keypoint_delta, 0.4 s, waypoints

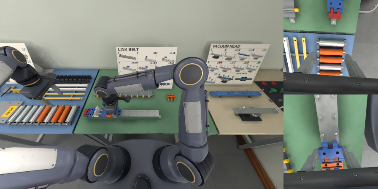R -152 518 263, 0 100 1, 0 1 -100, 55. L -437 401 274, 0 100 0, -4 0 -100, 67. Base. Head 0 53. Camera 591, 0 80 60, 100 0 0

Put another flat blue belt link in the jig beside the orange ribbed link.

R500507500500500489501500511 L500500500500500500500500500 B500500500 E501499
